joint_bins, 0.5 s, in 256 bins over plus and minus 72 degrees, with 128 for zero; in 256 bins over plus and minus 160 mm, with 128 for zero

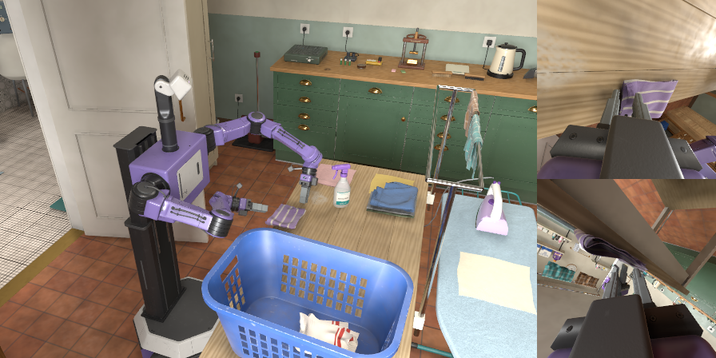R joints 70 -11 62 101 -153 -112 -80, 375 199 827, 88 39 -25, -45 57 -69, 25. L joints 94 62 73 86 -36 -82 34, 536 294 849, -3 -46 -89, -6 -88 46, 26. Torso joints 691. Base. Camera 962 -1373 2032, -29 80 -53, 94 33 -1

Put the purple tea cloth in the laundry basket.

126 130 129 131 134 118 164 75 135 128 127 134 123 118 135 78 128 128 128 128
